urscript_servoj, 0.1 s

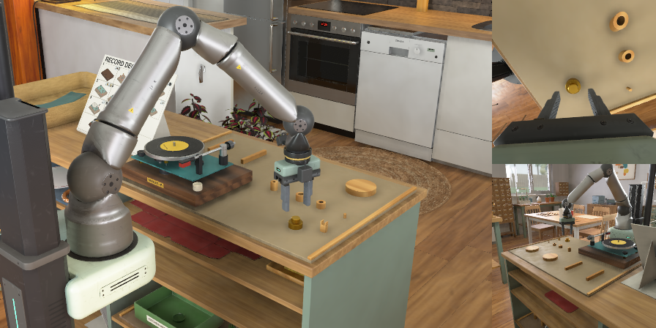R joints -2 36 -34 106 28 45 -117, 500 -207 76, 1 -1 -100, 94 -34 2, 54. Torso joints 507. Base. Camera -681 -1052 784, 70 60 -38, 66 -75 1
servoj([-0.0351, 0.6309, -0.5934, 1.8563, 0.4802, 0.7823, -2.0372])
rq_move(129)
set_torso([0.507])
set_base([0.000, 0.000, 0.0000])

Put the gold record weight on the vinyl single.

servoj([-0.0234, 0.6465, -0.5850, 1.8515, 0.4848, 0.7847, -2.0413])
set_base([0.000, 0.000, -0.0001])
